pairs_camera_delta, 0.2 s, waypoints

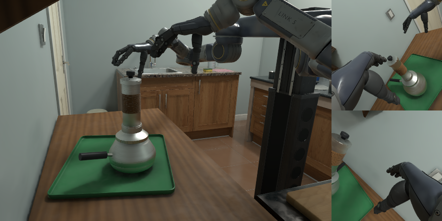R -144 -160 949, -41 91 -5, -67 -34 -66, 96, tips 15 -10 124, 21 103 125, 4 103 125, -13 104 122, -28 102 103. L 27 -138 679, -34 86 39, 87 44 -21, 96, tips 15 12 123, 21 -105 125, 3 -106 125, -13 -107 122, -28 -105 102. Base. Camera 422, 2 -96 -29

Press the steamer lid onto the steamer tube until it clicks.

done
